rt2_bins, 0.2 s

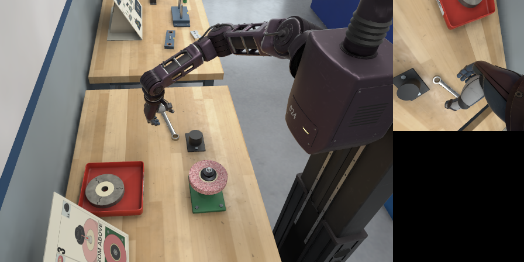R 354 -426 128, -63 -31 -71, 75 -1 -66, 59, tips 13 3 104, 17 75 105, 3 74 106, -11 75 102, -23 75 92. Base. Camera 499 444 940, -21 -68 -71, -97 25 5

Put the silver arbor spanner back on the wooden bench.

0 122 133 145 128 128 128 66 128 128 128 128 128 128 128 128 128 128 128 128 127 129 127 128 128 128
